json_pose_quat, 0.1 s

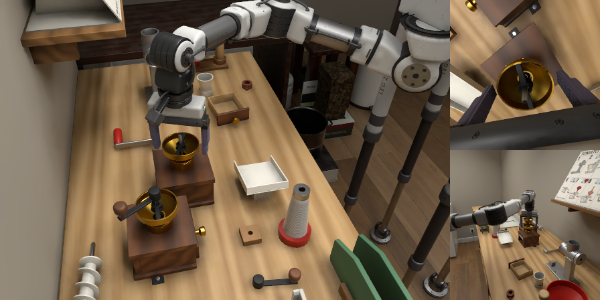R 817 -97 141, 0 0 -100, 79 -61 0, 98. Camera 1043 549 714, -35 -67 -66, -89 46 0
{"arm": {"position": [0.817, -0.097, 0.141], "rotation": [0.000, -0.897, -0.443, -0.001], "gripper": 0.098}}

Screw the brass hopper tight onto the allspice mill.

{"arm": {"rotation": [0.000, -0.754, -0.657, -0.001]}}
